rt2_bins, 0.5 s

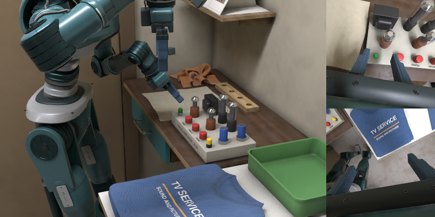R 330 -330 1209, 0 1 -100, 16 -99 -1, 110. L 328 132 921, 58 22 -78, 35 -94 0, 45. Base. Camera 457 -1409 1567, -10 91 -41, 99 11 -1

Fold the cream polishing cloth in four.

0 128 128 128 128 128 128 0 129 126 132 127 130 136 150 128 128 128
